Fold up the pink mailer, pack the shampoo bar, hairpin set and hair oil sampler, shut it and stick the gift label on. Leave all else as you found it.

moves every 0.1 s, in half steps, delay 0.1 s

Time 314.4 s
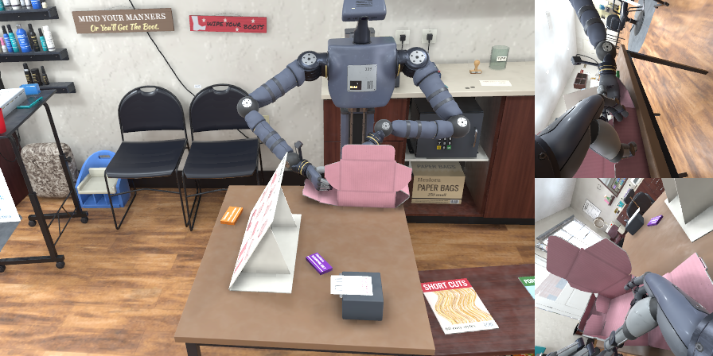C530 R554740659599507487486519403067t515488623i516597626m506544574r490540566l479539560e466693740 L573747677490578438599514501048t515485624i524422625m507423625r490460566l478461560e682715709

hold
Ri497501500 Lm499498501
Ri497500500
L500500498
hold
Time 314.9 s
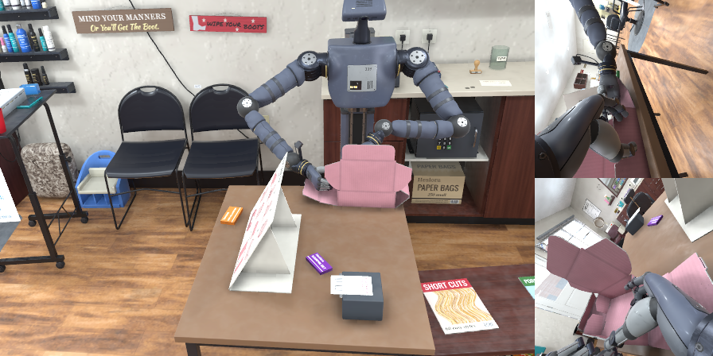C530 R554740659599507487486519403068t515488623i516597626m506544574r490540566l479539560e466693740 L573747677490578438599514501048t515485624i524422625m506422625r490460566l478461560e682715709

hold
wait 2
Lm499498500
Ri497501499
hold
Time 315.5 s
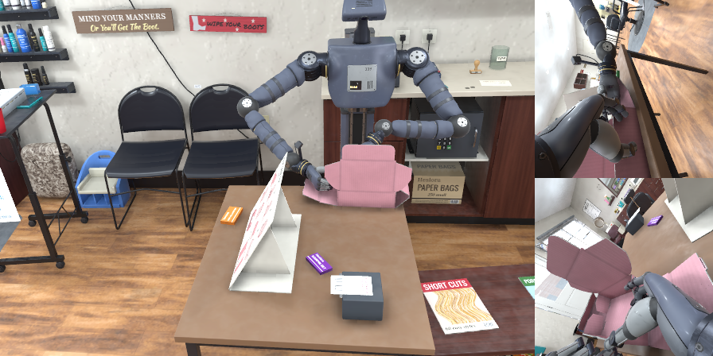C530 R554740659599507487486519403067t515488623i515597626m506544574r490540566l479539560e466693740 L573747676490578438599514501048t515485624i524422625m506422625r490460566l478461560e682715709

Lm500498500
Ri498501499
hold
Ri498501500
Ri498501500
Ri498500500
R500506500500500500500i498499500 L500500498
R500510502494500503500 L499500494500502500500
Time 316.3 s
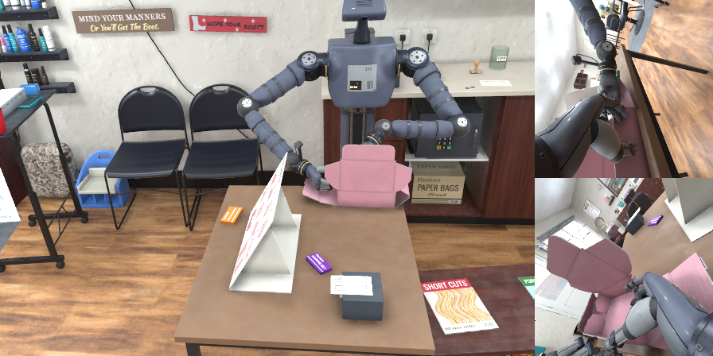C530 R554740659599506487486519403067t515488623i515597626m506544574r490540566l479539560e466693740 L573747676490578438599514501049t515485624i524422625m506421625r490460566l478461560e682715709

R500512502490500503500 L499502492
R500512502486500503500 Lm500498501
R500514502486500503500e508512495
R500514500486500501500 L500500498
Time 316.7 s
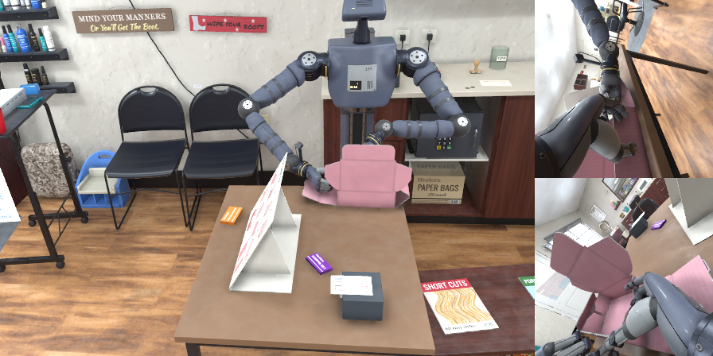C530 R554742660599508486486509401067t515488623i516597626m506544574r490540566l479539560e467696740 L573747676489578438599514500049t515485624i524422625m506421625r490460566l478461560e682715709

R500512500490500501500 Lm500499501
R500510498494500501500
R500510498
Lm500499500
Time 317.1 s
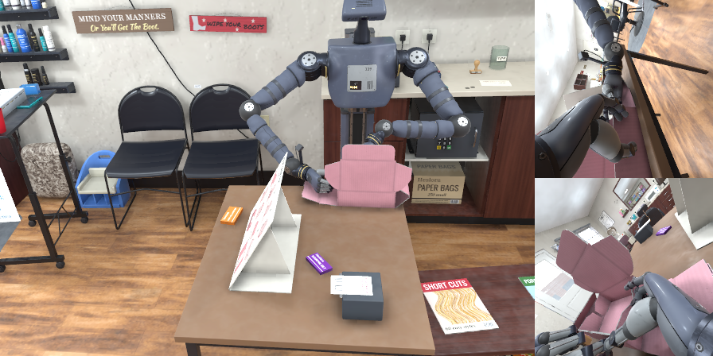C530 R554743659599507486486500401067t515488623i516596626m506544574r490540566l479539560e468697739 L573747676489578438599514500049t515485624i524422625m506421626r490460566l478461560e682715709

Ri497501499
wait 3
Lm499500500
Ri496501500 L500502498
Ri496500500
L500502496
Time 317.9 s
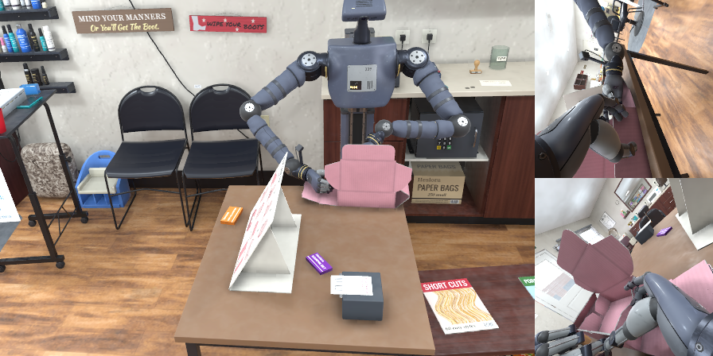C530 R554743659599507486486500401068t515488623i516597626m506544574r490540566l479539560e468697739 L573747676489578438599514500049t515485624i524422625m506421626r490460566l478461560e682715709

hold
Ri496500499
Ri496501499 Lm500499500
hold
Ri497502499
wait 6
Lm501500500
Ri497501499
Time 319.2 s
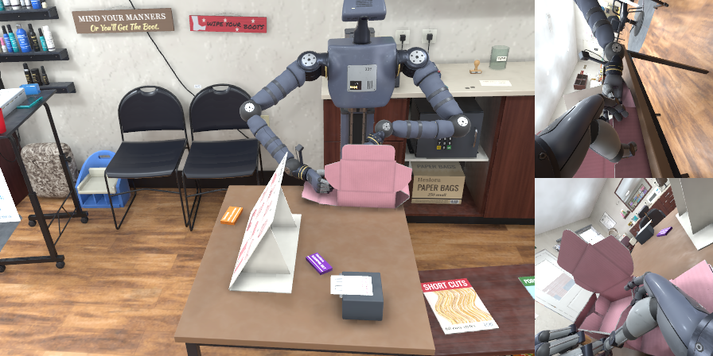C530 R554743659599507486486500401067t515488623i515596626m506544574r490540566l479539560e468697739 L573747675489578438599514500049t515485624i524422625m506421625r490460566l478461560e682715709

hold
Ri497501500 Lm499500500
Ri497501500
Ri497500500
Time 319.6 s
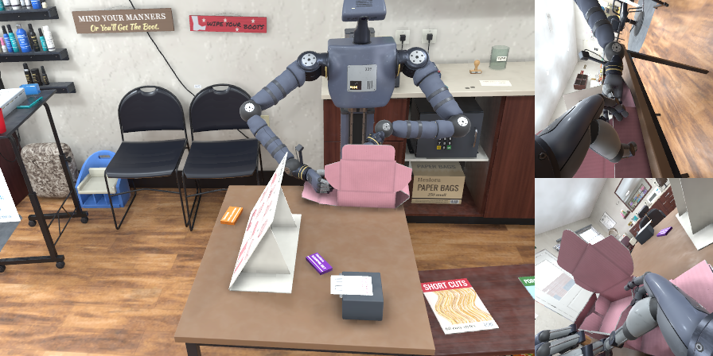C530 R554743659599507486486500401067t515488623i515596626m506544574r490540566l479539560e468697739 L573747675489578438599514501049t515485624i524422625m506422625r490460566l478461560e682715709

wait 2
Ri497501499 L533478509e534476501
L568456515502500500500
L583448504508504503500
Ri497502499 L583452488515508507500
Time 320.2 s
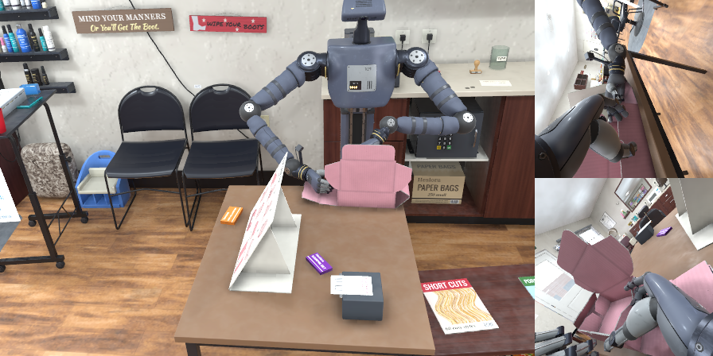C530 R554743659599507486486500401068t515487623i516596626m506544574r490540566l479539560e468697739 L583741678489579439599514500049t515485624i524422625m506422625r490460566l478461560e694706710

Rt501501500 L574466475521512508500
L559482470525516510500
L545488469525514510500e542408498
Ri497500500 L536490474521510508500e525422493
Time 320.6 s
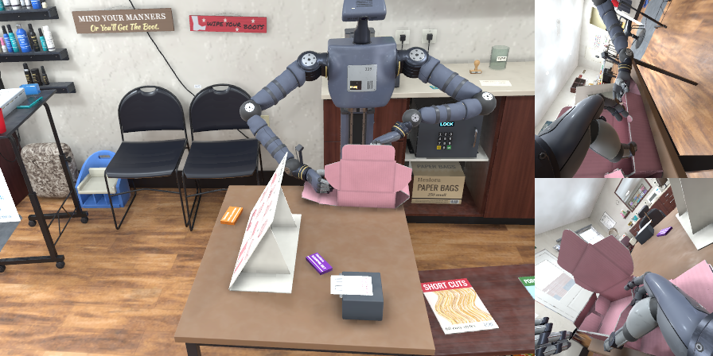C530 R554743660599507486486500401068t515487623i516597626m506544574r490540566l479539560e468697739 L597734673478586454597521493049t515485624i524422625m506422625r490460566l478461560e708685712

L532494477519508506500
Rt500502501 L532496477519508506500
L532496477519508508500e511490511
L530496479519510508500e508520517
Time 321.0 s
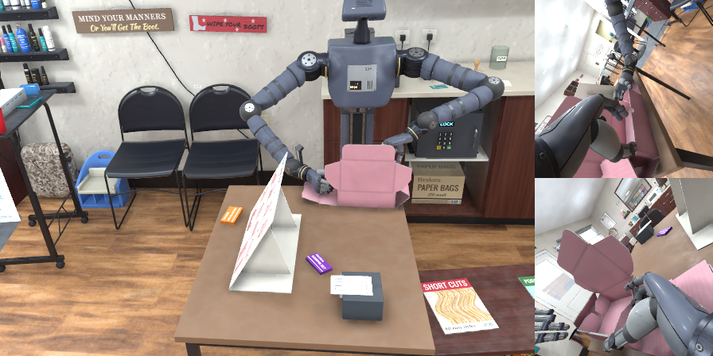C530 R554743659599507486486500401068t515487623i516597626m506544574r490540566l479539560e468697739 L604733669471590467596528490049t515485624i524422625m506422625r490460566l478461560e711677712

Rt500503500 L532494481521512508500
Ri496501499 L542492474523514510500
L547494467527516511500
Rt500503501 L549496463529518513500
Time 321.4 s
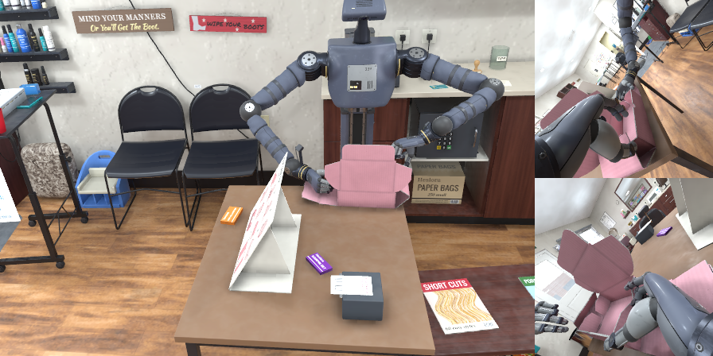C530 R554743660599507486486500401067t515488622i516597626m506544574r490540566l479539560e468697739 L613731664462591485592536487049t515485624i524422625m506422625r490460566l478461560e712682714

Rt501504501 L542500460526516518500
Rt501505501 L534512454522512522500
Rt501505501 L523526448519508526500
Rt501502500 L510540441513506531500e437564468
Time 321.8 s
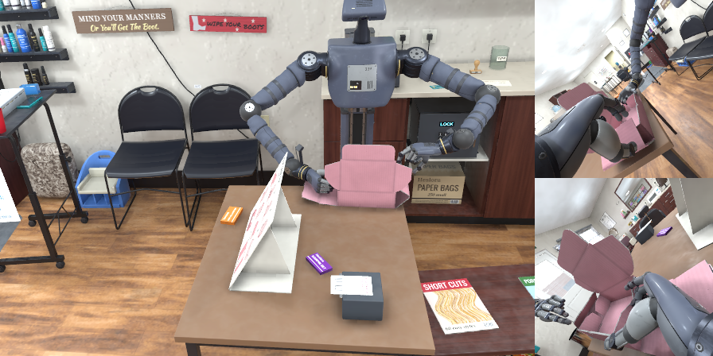C530 R554743660599507486486500401065t515491623i515597626m506544574r490540566l479539560e468697739 L621732656448585507584552485049t515485624i524422625m506422625r490460566l478461560e704690709

Rt500501500 L499548448507502527500e431570475
L486548475503500514500e449558491
Rt500502501 L474536497500500504500e468540501
Rt500502501 L464514506500498504500e480528504
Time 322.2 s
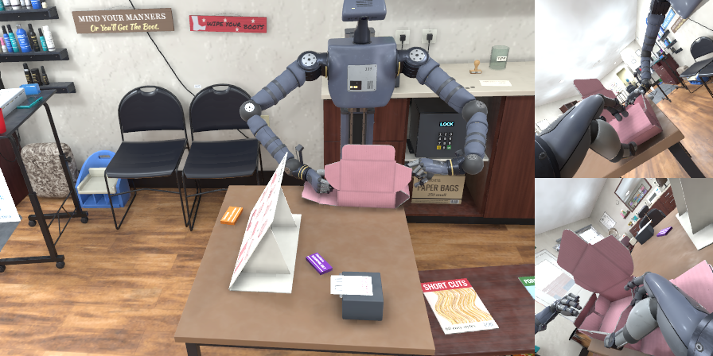C530 R554743659599507486486500401064t516491623i515597626m506544574r490540566l479539560e468697739 L619741648435575512574566486049t515485624i524422625m506422625r490460566l478461560e693702706

L460498506503498506500e486518503
Rt500501500 L458498506502500504500e486516501
L456500506e484518502
L458502506497500492500e490512501
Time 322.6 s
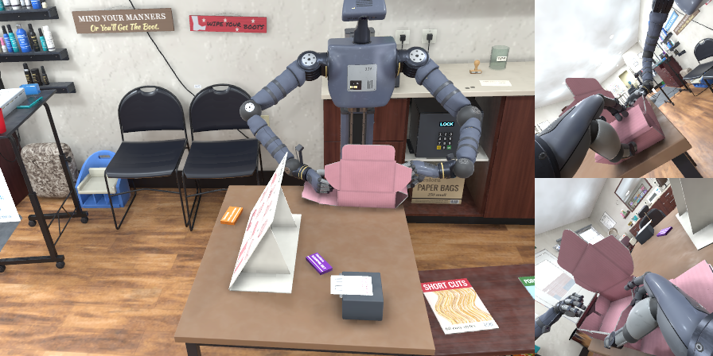C530 R554743660599507486486500401065t516490623i515597626m506544574r490540566l479539560e468697739 L610741650432572512571569487049t515485624i524422625m506422625r490460566l478461560e689706706

Rt499502500 L462498506496500482500t500499500
Ri497500500 L468496503495500472500
L474498503495500466500t500498500
L480508502495500464500
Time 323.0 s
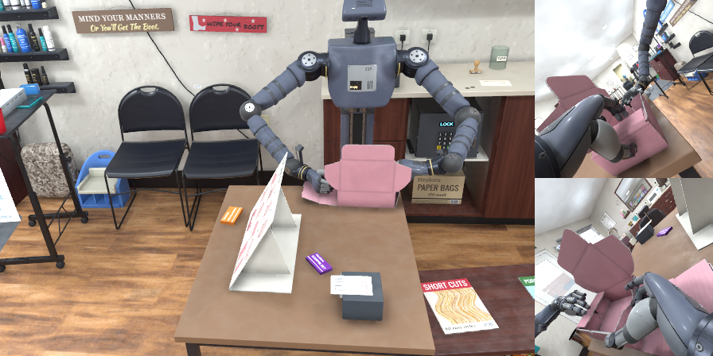C530 R554743659599507486486500401064t515492623i515598626m506544574r490540566l479539560e468697739 L603741651445583510581556485051t515488624i524422625m506422625r490460566l478461560e690703704

L486512501493500471500t500495500
L492508501496500484500
Ri497499499 Lt500494500
hold
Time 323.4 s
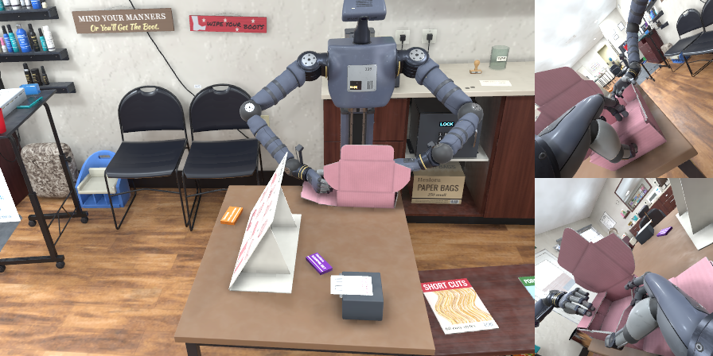C530 R554743659599507486486500401064t515492623i515599626m506544574r490540566l479539560e468697739 L602743651460591507590540484051t515487624i524422625m506421625r490460566l478461560e690700701

Lt500494500
hold
Lt500494500
Ri497499500 Lt500494500
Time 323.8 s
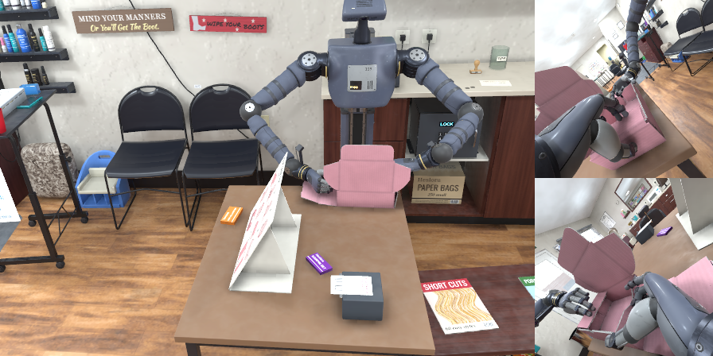C530 R555743659599507486486500401064t515492623i515598625m506544574r490540566l479539560e468697739 L602743651460592507590540484049t515486625i524422625m506421625r490460566l478461560e690700701

Rt501500500i497498501
Ri497497501 Lt500494500
Ri497496501
Ri497496500
Lt500494499
Ri497498500
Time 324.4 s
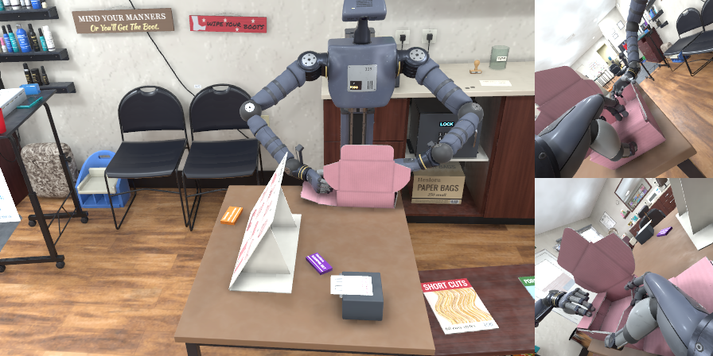C530 R554743659599507486486500401064t516491623i515597626m506544574r490540566l479539560e468697739 L602743651460592507590540484049t515485624i524422625m506421625r490460566l478461560e690700701

hold
Lm501501500
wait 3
Ri497498500 Lm500501500
Lt499494499
Ri497499500
Lm499502500
Lt499494500
hold
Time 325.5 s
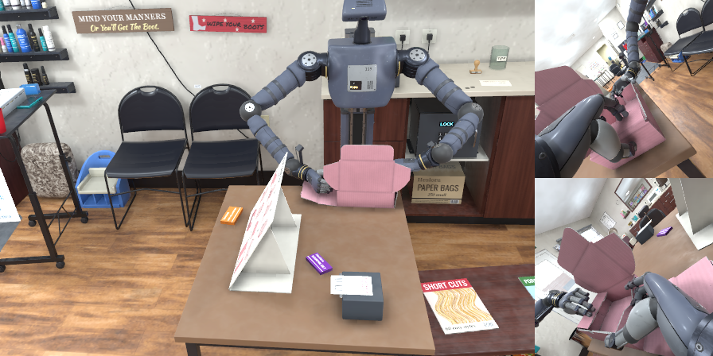C530 R554743659599507486486500401065t516491623i515599626m506544574r490540566l479539560e468697739 L602743651460591507590540484048t515485624i524422625m506422625r490460566l478461560e690700702

Rt501500500i497499500
Ri497499499
Rt502500500i497499499
Ri497500499 L496504498500500498500t500498500i500508500
L494510497500498496500t501492499i500504500m500504499
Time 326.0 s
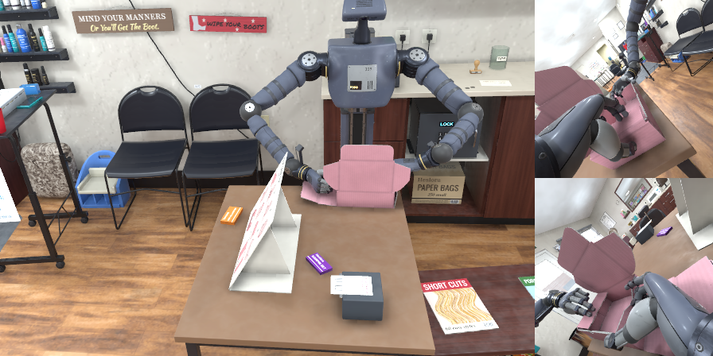C530 R555743659599507486486500401065t517491623i515598625m506544574r490540566l479539560e468697739 L602743651461592507590540484047t515484624i524423625m506422625r490460566l478461560e689699701

L496514496500498496500t502477495i499510498m500511497r500500497l501500498
Ri497499500 L500516498500500498500t503463489i498514497m500516495
Ri497498500 L500518498t503464488i498515496m500515495r500500497l501499497
Ri497496501 L502518498t502471489i498517495m500515495r500500497
